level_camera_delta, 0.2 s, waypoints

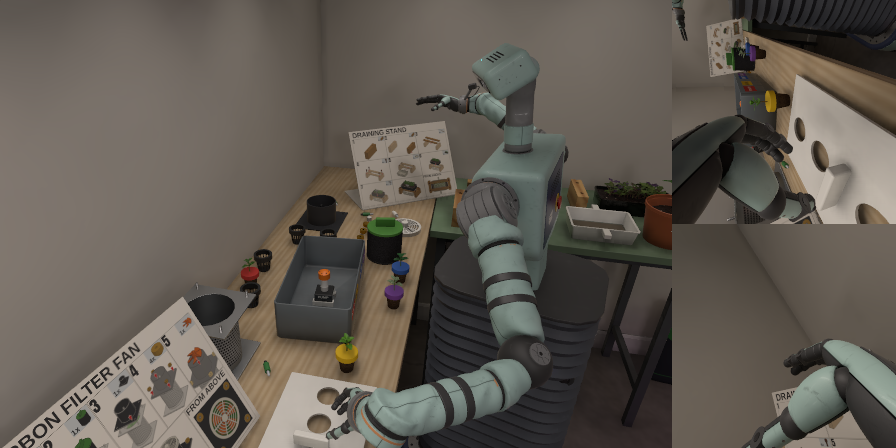R 317 440 1727, -92 15 -36, -37 -5 93, 81, tips 13 -10 103, 18 89 104, 3 90 105. L -6 739 624, -62 77 15, -23 1 -97, 46, tips 13 -10 104, 21 -68 105, 6 -69 105. Base. Camera 829, 0 47 88, 100 1 0

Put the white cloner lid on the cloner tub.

R500500500500500500500 L498509496499501500501t500501500m500499500 B500500500
